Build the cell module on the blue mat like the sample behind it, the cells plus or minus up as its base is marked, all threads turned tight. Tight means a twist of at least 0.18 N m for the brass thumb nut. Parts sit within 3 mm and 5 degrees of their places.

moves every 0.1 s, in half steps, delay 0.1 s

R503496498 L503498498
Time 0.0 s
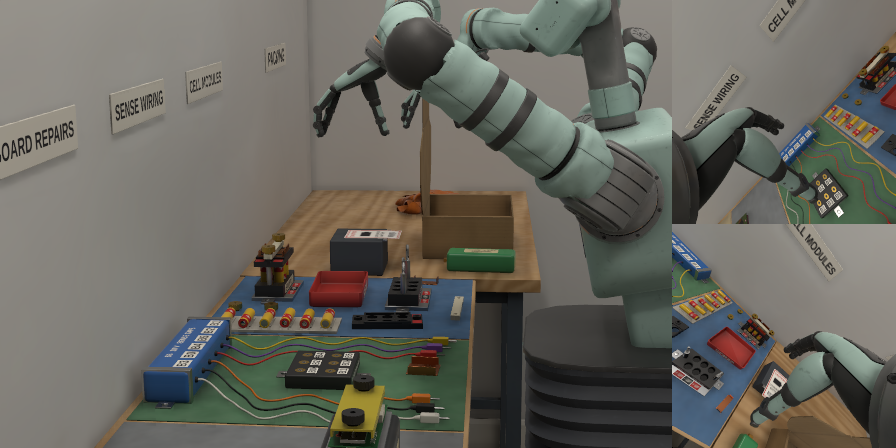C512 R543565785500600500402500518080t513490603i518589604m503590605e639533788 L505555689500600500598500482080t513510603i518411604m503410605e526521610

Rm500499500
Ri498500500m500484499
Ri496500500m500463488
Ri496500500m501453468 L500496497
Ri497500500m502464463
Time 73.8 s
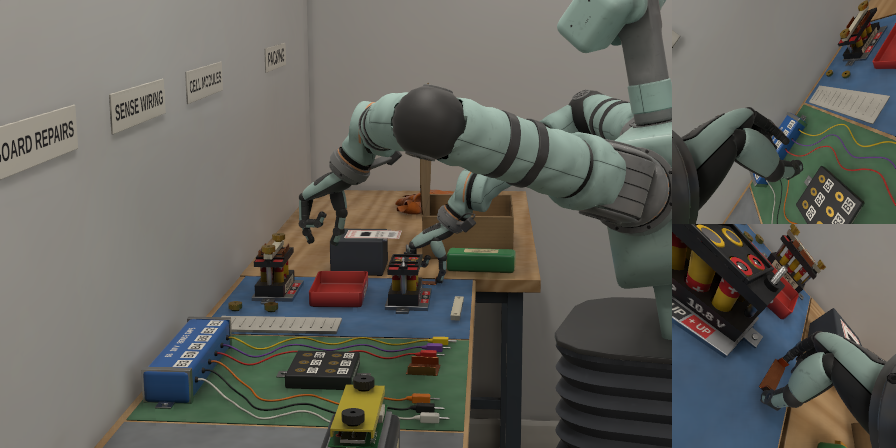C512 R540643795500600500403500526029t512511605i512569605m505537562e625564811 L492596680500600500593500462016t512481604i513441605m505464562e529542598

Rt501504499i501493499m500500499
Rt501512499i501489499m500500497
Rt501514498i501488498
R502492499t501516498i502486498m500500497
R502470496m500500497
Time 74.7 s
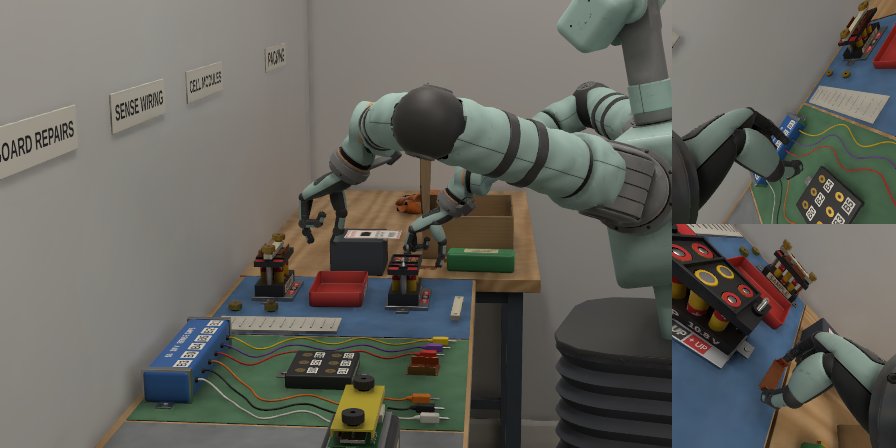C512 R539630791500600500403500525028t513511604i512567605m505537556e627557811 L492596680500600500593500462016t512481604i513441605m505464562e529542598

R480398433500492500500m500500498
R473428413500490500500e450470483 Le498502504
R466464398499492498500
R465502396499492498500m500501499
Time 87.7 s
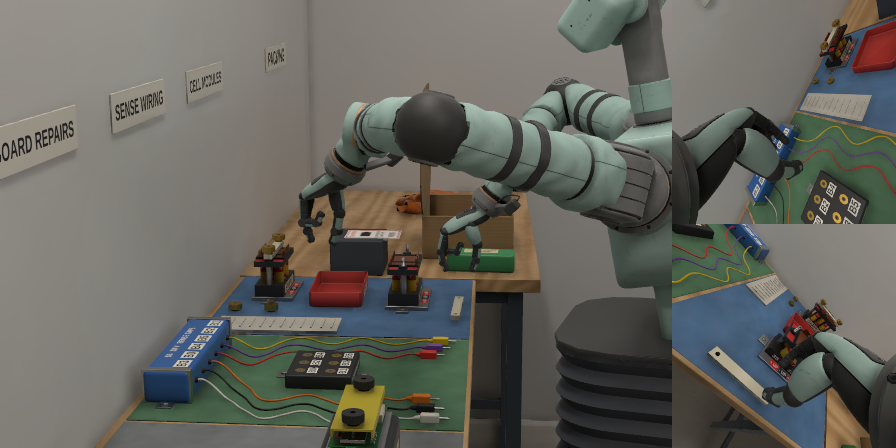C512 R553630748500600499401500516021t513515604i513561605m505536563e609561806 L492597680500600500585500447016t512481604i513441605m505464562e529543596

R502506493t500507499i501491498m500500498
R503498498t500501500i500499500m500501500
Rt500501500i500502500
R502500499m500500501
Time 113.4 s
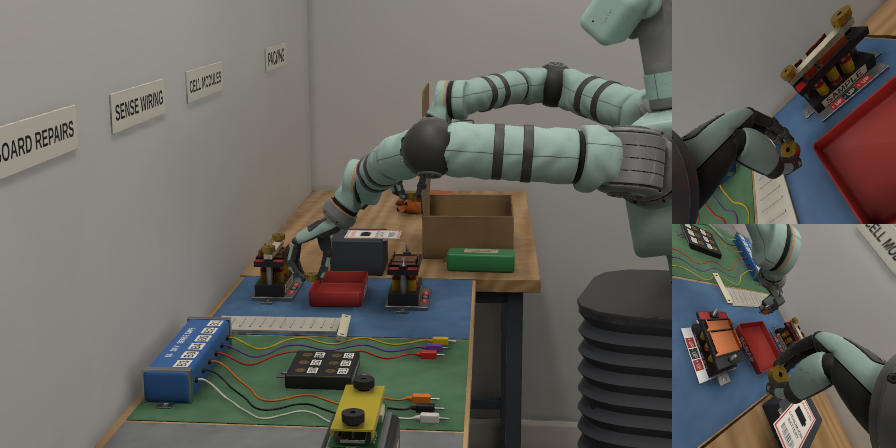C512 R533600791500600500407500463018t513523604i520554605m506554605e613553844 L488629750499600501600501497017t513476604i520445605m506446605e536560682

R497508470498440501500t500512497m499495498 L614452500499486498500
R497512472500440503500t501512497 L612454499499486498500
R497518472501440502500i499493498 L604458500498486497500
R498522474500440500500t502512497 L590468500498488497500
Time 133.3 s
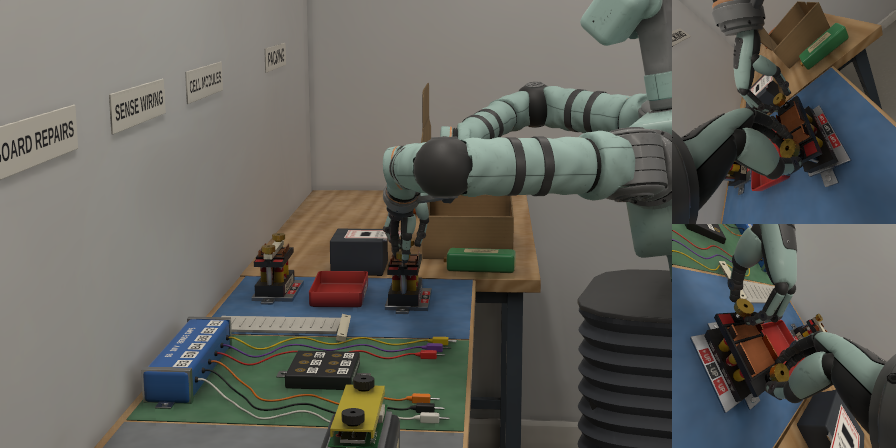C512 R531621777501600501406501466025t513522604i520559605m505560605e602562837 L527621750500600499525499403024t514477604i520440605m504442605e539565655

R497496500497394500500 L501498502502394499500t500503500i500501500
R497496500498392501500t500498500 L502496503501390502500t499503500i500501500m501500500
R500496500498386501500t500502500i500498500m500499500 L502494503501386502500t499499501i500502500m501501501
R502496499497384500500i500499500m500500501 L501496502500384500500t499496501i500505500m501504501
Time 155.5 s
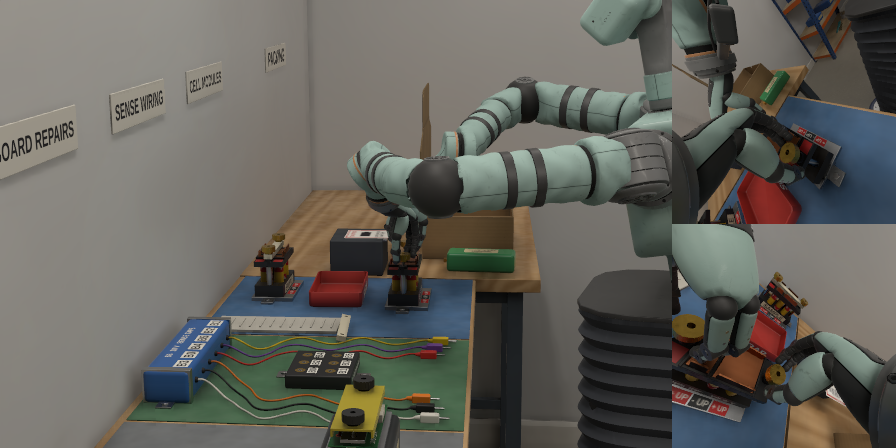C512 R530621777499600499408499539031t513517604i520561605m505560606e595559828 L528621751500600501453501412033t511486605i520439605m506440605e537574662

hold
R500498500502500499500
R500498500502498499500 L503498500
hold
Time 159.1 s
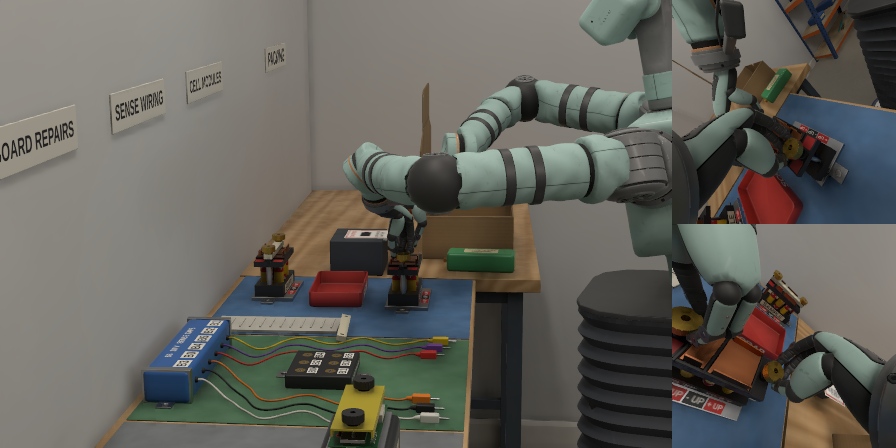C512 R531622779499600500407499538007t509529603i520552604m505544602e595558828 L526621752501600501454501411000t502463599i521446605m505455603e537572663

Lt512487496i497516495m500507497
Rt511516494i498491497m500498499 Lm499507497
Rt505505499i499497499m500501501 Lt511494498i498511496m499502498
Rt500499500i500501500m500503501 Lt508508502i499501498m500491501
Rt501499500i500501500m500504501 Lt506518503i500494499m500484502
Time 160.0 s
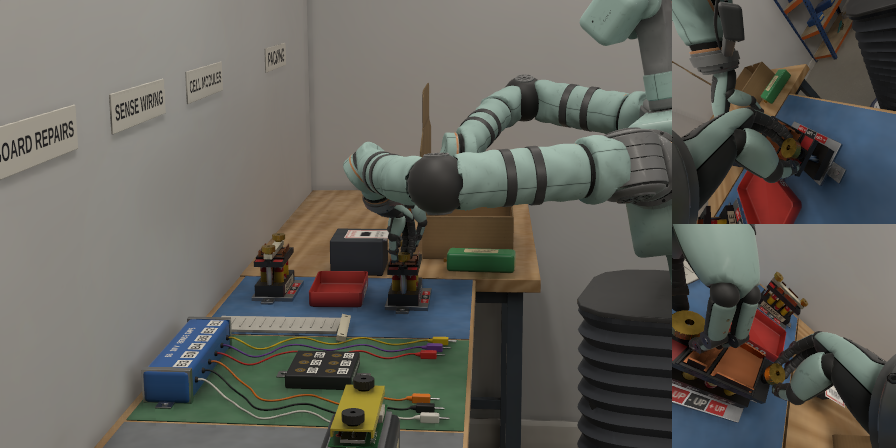C512 R530621778498600500407498538013t506525603i520555604m505547602e595558828 L526621750501600501453501411029t510481604i520440605m506439606e537572662

Rt508492502i500506501m500515503 Lt500498500m500502500
Rt507494501i500502500m500508502 Li500501500
Rt503499501i500499500m501502501
Rt500501500
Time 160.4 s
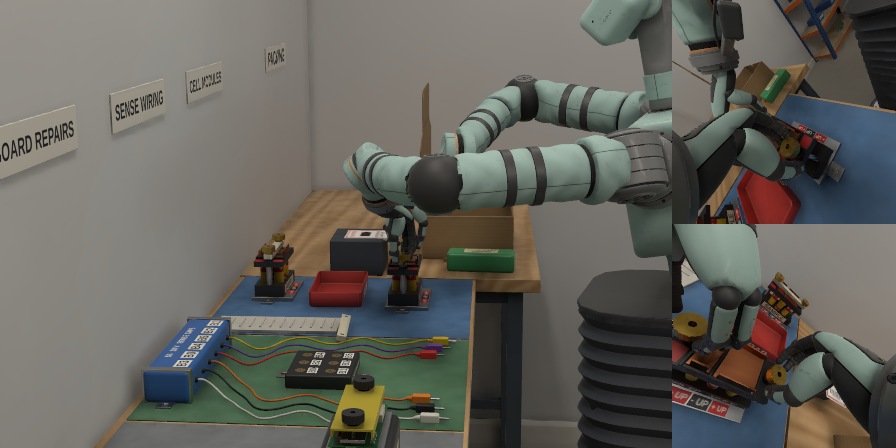C512 R530622777499600500407499538033t513516604i520561605m505562605e595558827 L526621750501600500454501411031t513483605i520439605m505439605e537572662

Rt498502500
hold
Rt499501500
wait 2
R506496501
L504496499501502502500
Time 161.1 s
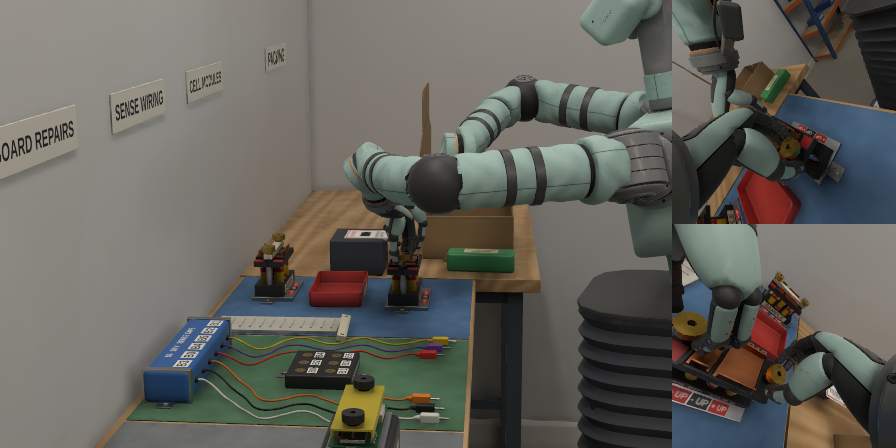C512 R530622777499600500407499538030t513518604i520560605m506561605e595558827 L526621750501600500453501411030t513482605i520439605m505439605e537572663

R503496500
L503496500
hold
hold
R502496496500492500500t500503500i500499500m500499500 L506496501500490500500t500498500i500502500m500501500
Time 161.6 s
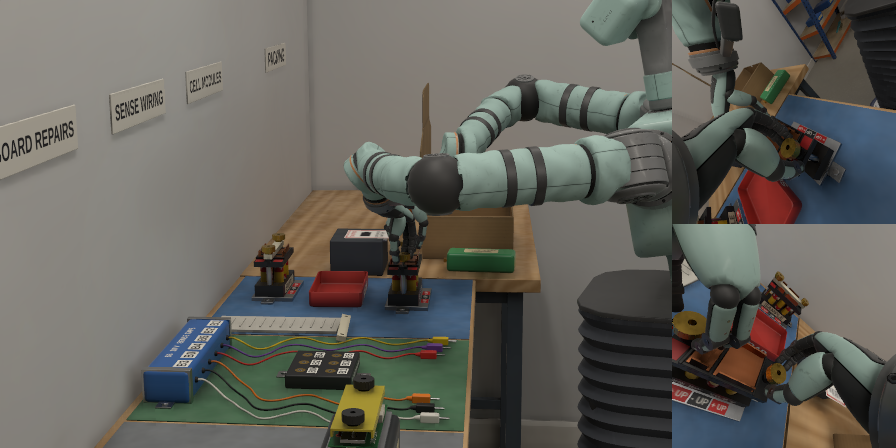C512 R530621777499600500407499538030t513518604i520560605m506561605e595558828 L526621750500600501453501412030t513482605i520439605m505439605e537572662

R501494494500482500500t501510498i499495499m499495499 L508496501500482500500t500490498i499505499m500505498
R502494496500482500500t500504500i500496500m500495500 L506496501498482501500t500495500i500505500m500505500
R502496499500484500500t500501500i500496500m500495500 L504496499500484500500t500496500i500505500m500505500
R501498502500486500500t500497501i500497501m500496501 L503496500500486500500t500503501m500503501
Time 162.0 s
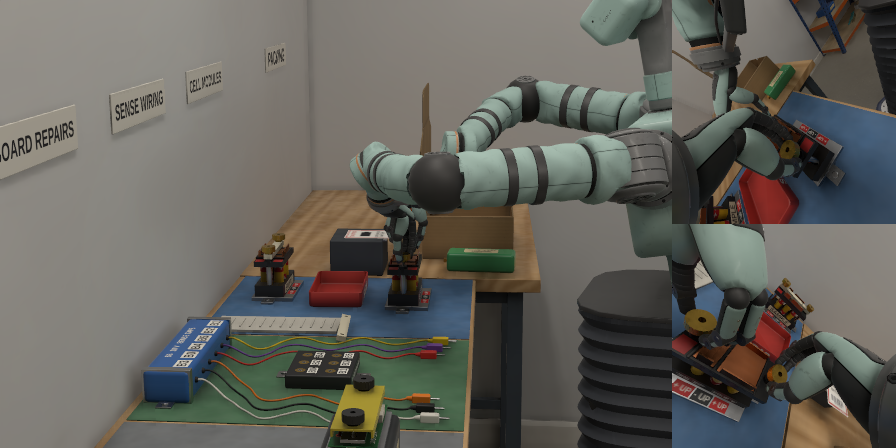C512 R530621776499600500404499527022t513522604i520557605m505557605e596559830 L527621751500600500463500407021t513478604i520444605m505444605e537571660

R503498500500484500500t500498500i500496500m500495500 L502498499500484500500i500505500m500505500
R503498500500472500500i500495500m500495500 L502498499500474500500t500494499i499503499m500503499
R504496499500460500500t500508498i500497499m500497498 L502498499500460500500t501482495i499508498m500507497
R504496499499444498500t501520494i499492497m499493496 L500498497498444501500t503472489i498512495m499512494
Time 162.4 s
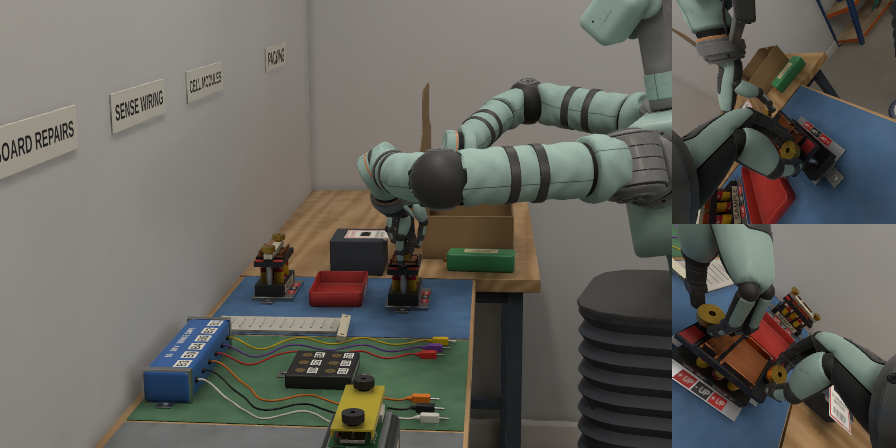C512 R530621777500600500401500513021t513520605i520554606m505553606e598560832 L527621751500600501476501403020t513479605i520446606m506445606e538569658

R504498499499430498500t503529490i498487495m499488494 L500496497498430501500t503473489i498513495m499513494
R504498499500420500500t502527490i498485495m499487494 L502496499500420500500t505473489i497514495m499516493
R503496498498412501500t501517495i498489497m500492497 L502496499500412500500t505480493i497511496m500512495
R503496498497404500500t498504499i499495499m501498500 L499496498500402500500t505493499i499502500m500504499
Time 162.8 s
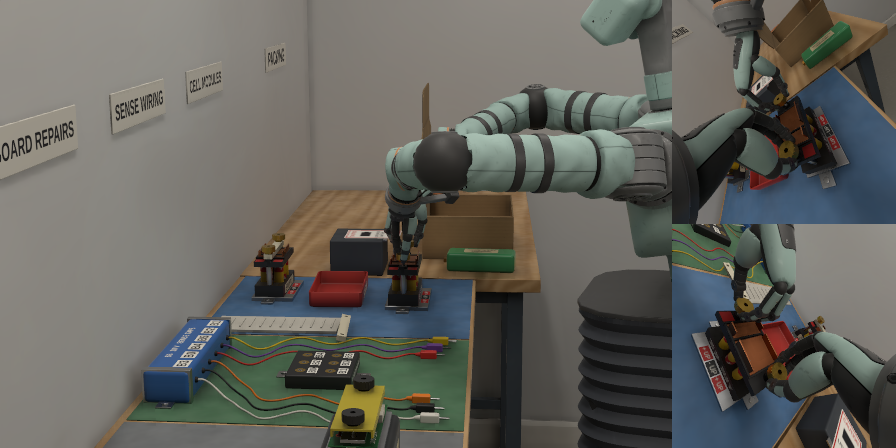C512 R530621777500600501410501456014t516526604i520556606m504551604e604565839 L528621751501600499534499406014t506474603i521449605m506445605e538561657

R505498496500396500500t496498500i500497500m501502501 L498496497501394502500t506501500i500498500m499500500
R505496494500392500500i500496499 L502494496501390502500m499500500
R507496492499390498500t496500500i500495499m501502501 L504494499501390502500t506499501i499502500m499501500e493468598
R510496493497390500500t499499500i500496499m500504501 L504494502498392501500t504499500i499502500m500499500
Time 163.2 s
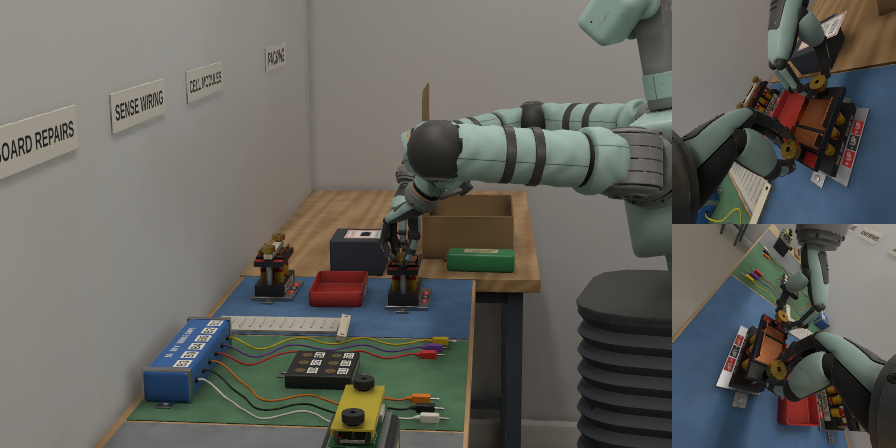C512 R529621778500600501457501410016t515525604i521559607m504548604e601573836 L527622750502600501586499449018t506476603i522445605m505445605e537559665

R513494490498406501500t500496500i500499499m501510502 L504492502497408502500t503501500i500498500m500496500
R512496496501484502500t500495500i500501499m501511501e490520483 L506492501498488504500t505504500i500494500m500494500
R508498501502570499500t500496500m501510500 L506494501500572503500i500494499
R504496502502608499500m500504500 L504498499498608501500
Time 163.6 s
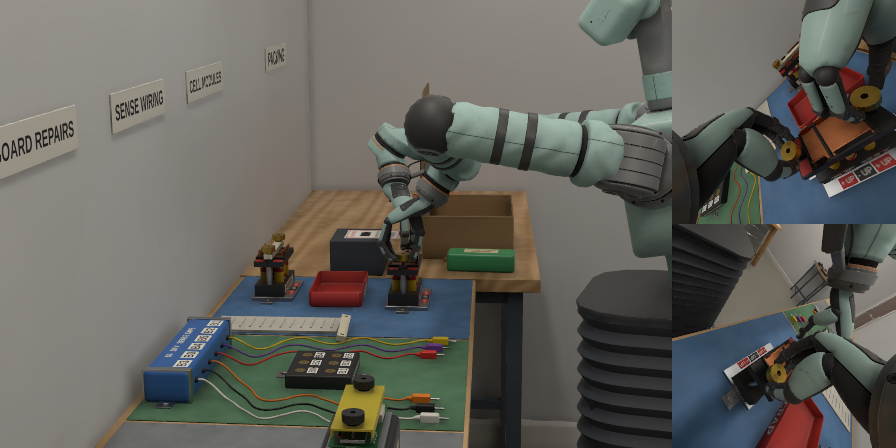C512 R530621776499600500507500400023t513521604i521558606m505556605e594578826 L527621751500600501600500497023t509479604i521444605m505442605e537553680

R502496499502614499500i500502500 L500498497498614501500i499498500
R503498498500612500500 L499498496500612500500e512522422
R503496498498606501500 L498498497503610500500t501501501
R503496498498602501500t499499500m500501500 L499496498503606500500
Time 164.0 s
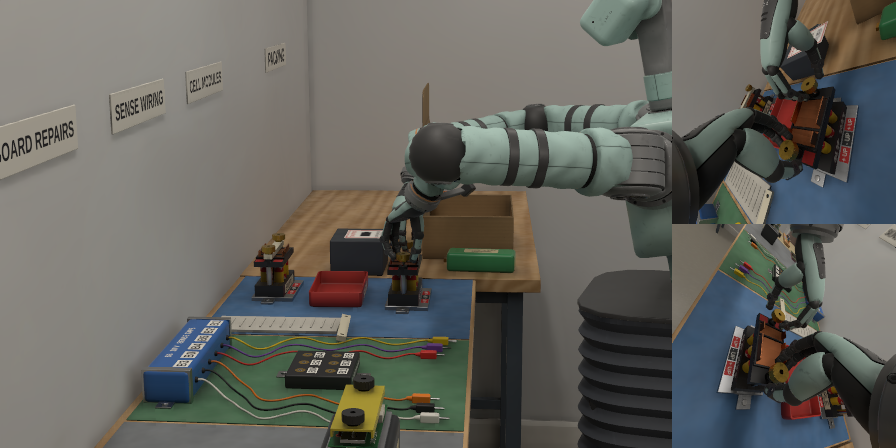C512 R531621777500600501424501435028t513519604i521561605m505560605e604568839 L528621750501600499557499418029t512481604i520440605m505440605e538561657

R502498499500602500500 L497496500501602502500e500536490
R500496500500606500500t499504500i499494500m501496500 L497496502500604500500t501495500i500504500m500505500
R498496501501612502500 L501498502500610497500
R498496501501590502500 L504496502503588498500i500504500
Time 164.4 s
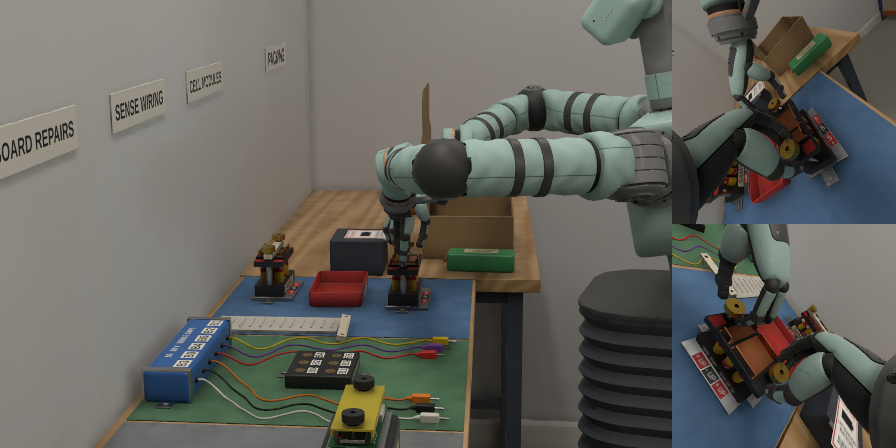C512 R531621777501600500400501498028t513519604i520560605m505560605e600563835 L527621750500600499491499400028t512481605i520441605m505441605e538567657

R500494500501544502500t501502500m500499500 L504496502504544499500t500493499i499502500m500502499
Rt502512497i499494498m499495498 Lt501485495i499506498m500505497
Rt503523492i499489496m499491496 Lt502478492i498510497m500509496
Rt503525491i499488496m499490496 Lt502482493i499509497m500508497
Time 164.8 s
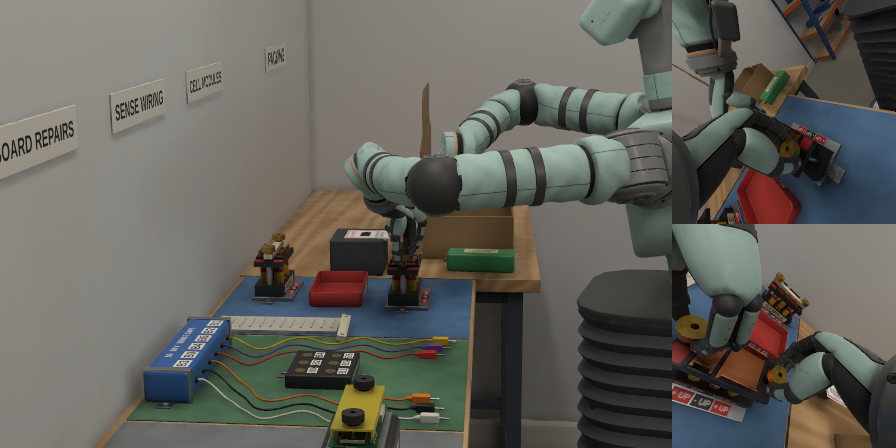C512 R530621777500600500408500538020t512522604i520555605m506555605e595560828 L527621750500600501452501412019t513476604i520444605m505445605e537573662

R503496500500474500500t502522492 L503494500498472501500t502483494
R504498499500426500500t502520493m500494498 L504496499498426501500t502484495
R504498502500398500500t502516495i498492498m500495499 L504496499498398501500t503485495i499508498
R503498500500394500500t498512496i498494498m501497499 L503494500500394500500t506487496i498506499m499507498
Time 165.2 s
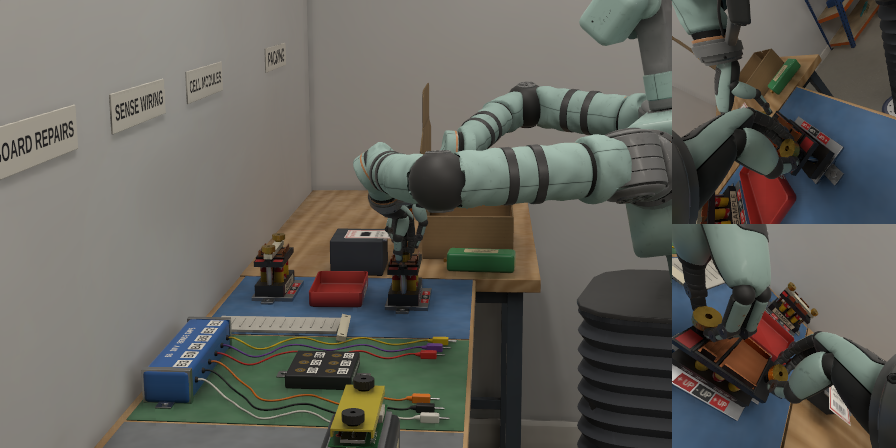C512 R531621777500600500401500513016t515525604i521554605m504553604e598563833 L527621750500600500477500403017t509474603i521445604m505445604e538569658

R503498500500396500500t494507498i499495498m501498499 L502496499502398499500t508490497i498504499m499506498
R501498502498394501500t491503499i500495499m501499500 L502496499503396500500t508493499i498502500m500504499
R501496504498394501500i500493499 L504496502501394502500t508495499m500502499
R503496500497390500500t492506498i499493498m501498499 L505496504500388500500i499504499m500504499
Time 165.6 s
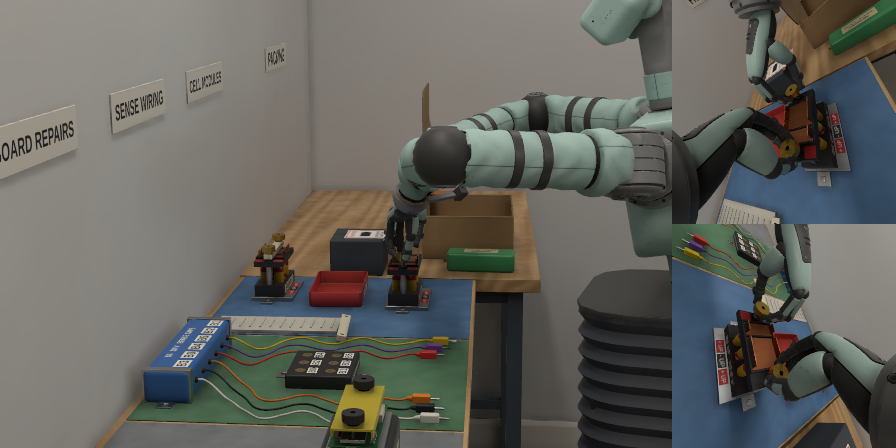C512 R530621777500600501428501431018t516524604i520556605m505554605e603571838 L527621750501600500561500421017t508474603i520444605m505445605e538560660

R503496500499384498500t495505499i499495499m500498499 L505496504500384500500t507496500i499504499m500501500
R504498499497382500500t502502500i500499500m500499500 L504496505498384501500t500498500i500501500m500500501
R504496499498398501500t504500500i501500500m500501500 L502494503498400501500t498499499i500499500m500499500
R504496499501482502500t503499500i500501500m500502500 L504494502498480501500t500500499i500498500m500498500
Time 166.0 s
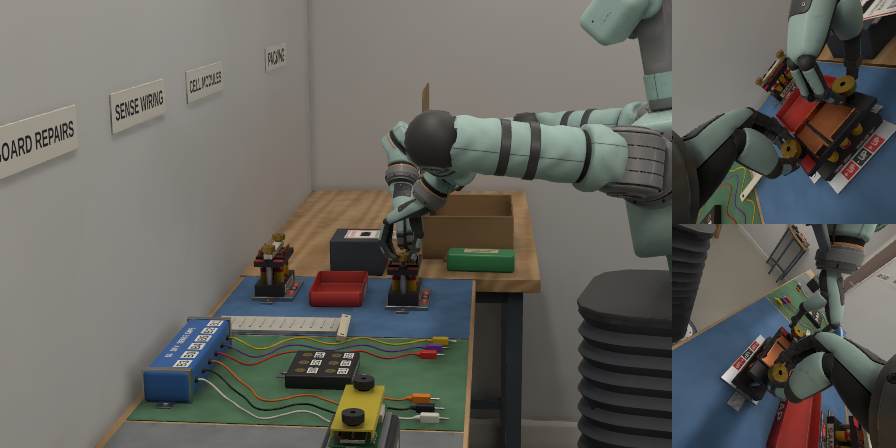C512 R530621777501600500495500400019t513524604i520556606m505555605e595577828 L527621750501600501599499485018t508476604i520444605m505446605e537556675

R503496500503570500500t501498500i500502500m500502500 L504496502498568501500t502501500i500497500m500497500
R506496501503608500500t501498500i500503500m500503500 L504496499498608501500t502501500i500496500m500496500
R504498499501616502500t500497500i500504500m500503500e547460560 L503496498498614501500t501502500m500496500
R503498500498614501500 L500498497500612500500t501503500m500498500
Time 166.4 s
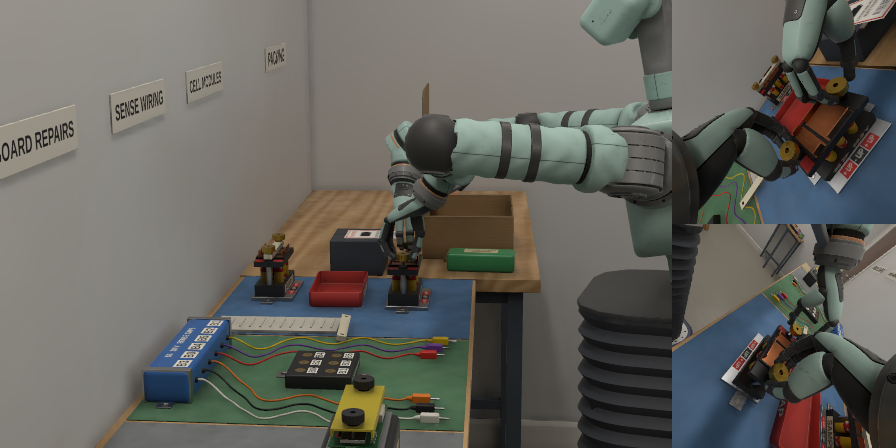C512 R530621777500600501468502405024t515522604i521559606m505558605e600576834 L528621751501600500591499458023t507477604i520441605m505443605e536560668

R503496500497608502500 L498498497501610502500t502503500m500499500
R503496498498602501500t499498500 L498498497503604500500t503503501
R504496495498602501500t498498500i499500499 L497498500502600499500t503502501m500499500e500530493
R502496496500606503500t497504500i499494499m500496500 L498498501500604500500t503496501i500505500m500504500
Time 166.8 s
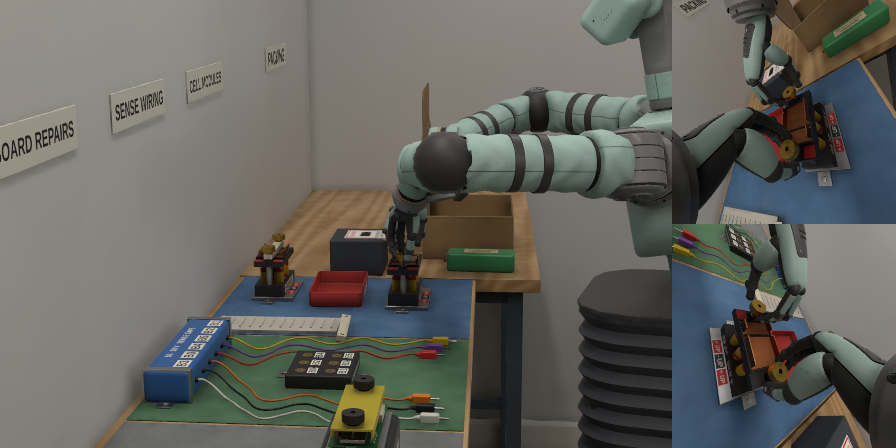C512 R531621777501600501408501460028t515520604i521561606m505560605e603564838 L527621750500600499530499405028t509480604i520439605m505440605e539564656

R499496498500610500500t498504500 L501496502502612499500
R500494500501588502500i500496500m500496500 L502494503503590498500i500505500
R502494499501542502500i501500500m500499500 L504496502502542499500t501495499i500502500m500501500
R504496499500486500500t501510498i500497500m500497499 L504496499498484501500t502488496i499504498m500503498
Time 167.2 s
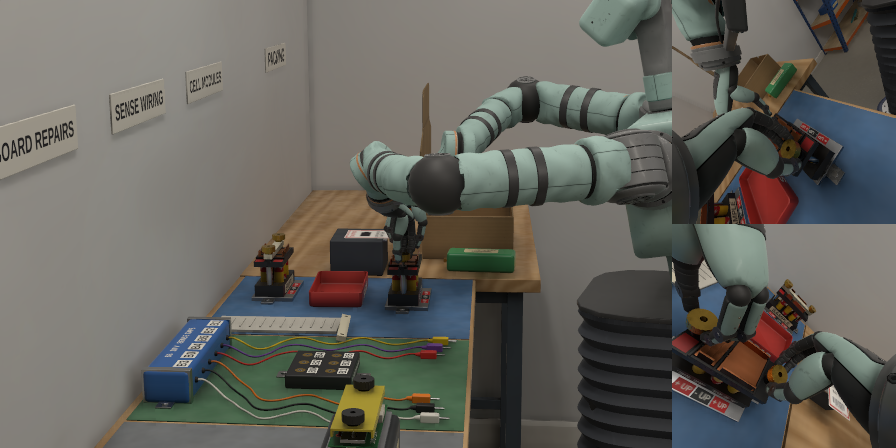C512 R530621777500600500406500533022t512521604i520556605m505556605e595558828 L527621751500600500457501410021t512477605i520443605m505444605e537573662

R507498500500428500500t502519494i499493498m500493497 L504498499498428501500t502484495i499507498m500505498
R506498501500398500500t503524491i498490497m500491496 L504496499500398500500t502488496
R502496503500394500500t501519493i499492497 L506496501501394502500t504486496i499508498m500507498
R502496503500396500500t498517494i499490497m500491497 L503496500501398502500t505487496i498507498m500508497e501474502
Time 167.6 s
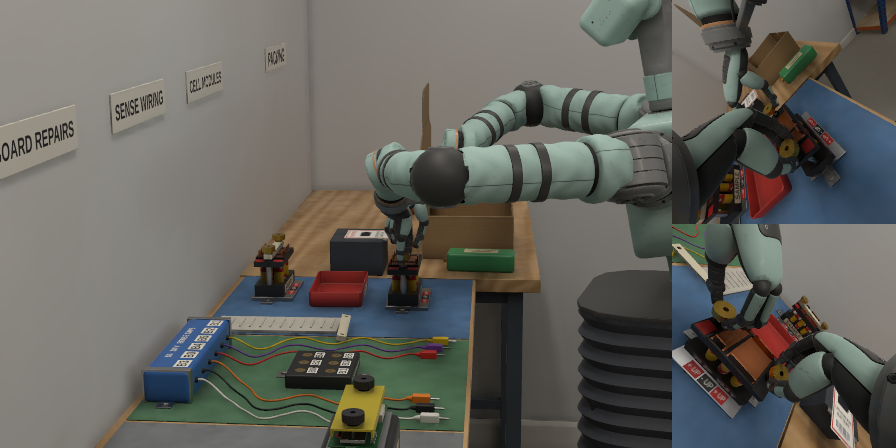C512 R531621776500600501401500483016t517527603i519556605m505555604e602563837 L527621750500600499507499400017t510473603i521444605m505443605e538564656

R501496502497394500500t494514495 L500496500502396499500t506494498i498503499m500505498
R500496500497392500500t490512496m500493498 L501496502502392499500t508494498
R502496499498388501500t488511496i499490497m501495498 L504496502501388502500
R503496500498384501500t494509498i499495499m500496499 L505496504500386500500t507495499m500501500
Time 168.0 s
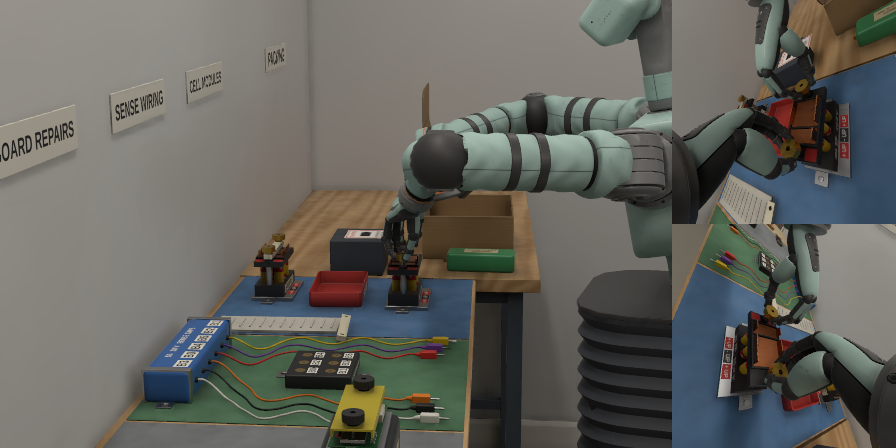C512 R530621777501600501435501424015t519526603i520555605m505553604e603569838 L527621750501600500569499428016t507473603i520443605m505446604e537563660

R501496502497384500500t501505499i499500500m500498499 L506496508500384500500t503499501i500502500m500499501e495462611
R500496500497398500500t506502499i500502500m499499499 L502496506497398502500t499501500i501500500m500498500e504456606
R502496499497480500500t505500499i500502500m500500499e488522477 L502494503497480502500t500501500i501499500m500498500
R503496500500570500500t503499500i500502500m500501500 L504496502498568501500t502501500i500497500m500497500
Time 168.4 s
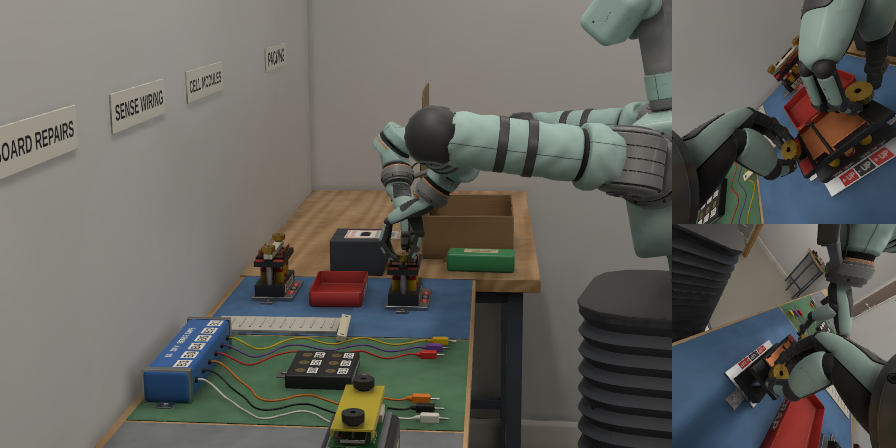C512 R530621777500600501513501401018t519525604i520557605m504555604e594578826 L527621751500600501600500502018t504476603i520444605m505445604e537556679

R504496502501608502500t501498500i500503500m500502500 L504496499500608500500t503501500i500496500m500497500
R504494499500616503500t501497500i500503500m500501500 L503496498500616500500t502501500i500498500
R504496499498614501500t500498500i500502500 L502498496498614501500
R503496498498610501500t500498500i500501500m500501500 L500498497500612500500t502503500
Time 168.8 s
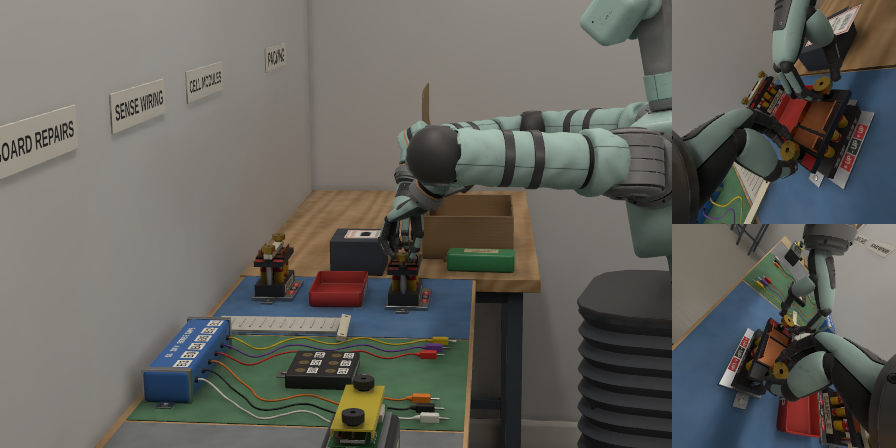C512 R530621777500600502447501415022t521523604i520560605m504557604e602575837 L528621751501600500579499439023t507477603i521441605m505442604e537563663

R503496498498606501500t499499500i500499500 L499498498502608499500
R503496498498604501500t496498500i500500501m501501500 L497496500503602500500t504502501i499500500m500498501e501532492
R500496497498606501500t492501501i500496500m501497501 L497496502502604499500t504498501i499504500m500502501
R499496498498612501500t493502501i500495500 L500498503502610499500
